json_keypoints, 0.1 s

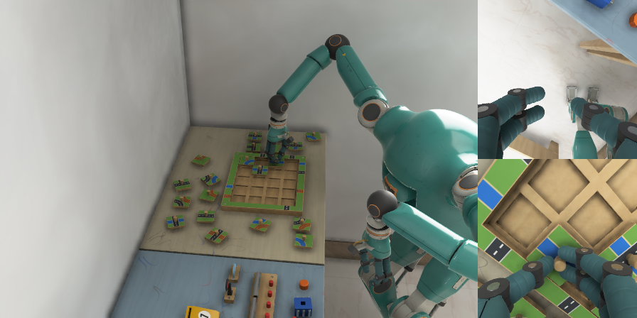R 331 -497 32, 1 1 -100, 95 30 1, 3, tips 0 -11 145, 12 9 147, -12 9 147. L 403 242 140, 0 1 -100, 0 -100 -1, 27, tips 0 23 145, 12 -21 146, -12 -21 146. Base. Camera 1078 1054 1199, -29 -77 -56, -93 37 -2
{"right": {"points": [330.0, -497.6, 152.4, 319.7, -500.4, 32.3, 341.8, -493.4, 32.5], "thumb": [0.0, -11.4, 145.5], "index": [11.5, 8.9, 146.6], "middle": [-11.5, 8.8, 146.8]}, "left": {"points": [402.8, 240.9, 259.6, 403.2, 218.8, 139.3, 403.1, 265.9, 139.9], "thumb": [0.0, 23.0, 145.3], "index": [11.5, -21.2, 146.1], "middle": [-11.5, -21.2, 146.1]}, "base": [0.0, 0.0, 0.000]}

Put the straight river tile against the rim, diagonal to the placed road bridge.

{"right": {"points": [330.0, -497.6, 153.8, 317.6, -501.0, 33.7, 343.9, -492.8, 33.9], "thumb": [0.0, -14.1, 145.5], "index": [11.5, 11.4, 146.6], "middle": [-11.5, 11.3, 146.8]}, "left": {"points": [402.8, 240.9, 259.6, 403.2, 218.7, 139.3, 403.1, 266.0, 139.9], "thumb": [0.0, 23.3, 145.5], "index": [11.5, -21.7, 146.0], "middle": [-11.5, -21.7, 146.0]}, "base": [0.2, -0.1, 0.000]}
